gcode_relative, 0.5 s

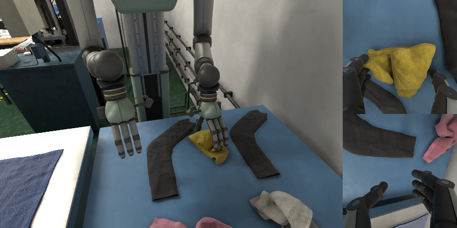R 525 -126 981, 37 6 -93, 92 14 37, 50, tips 0 -35 145, 23 32 146, 0 33 147, -23 33 146. L 452 166 880, 33 -2 -94, -91 -25 -32, 124, tips 0 72 145, 23 -70 146, 0 -70 146, -23 -70 146. Base. Camera 898 -68 1378, -77 15 -62, 21 98 -2

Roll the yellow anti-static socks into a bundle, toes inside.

T1 G91 G1 X0.0 Y0.0 Z0.0 A0.0 B0.0 C0.0 S50.0
T2 G91 G1 X0.0 Y-0.3 Z0.0 A-0.1 B-1.3 C0.1 S100.5
T2 M100 (thumb) 0.0 -12.8 -0.2
T2 M100 (index) 0.0 12.9 0.4
T2 M100 (middle) 0.0 13.0 -0.4
T2 M100 (ring) 0.0 13.2 0.3
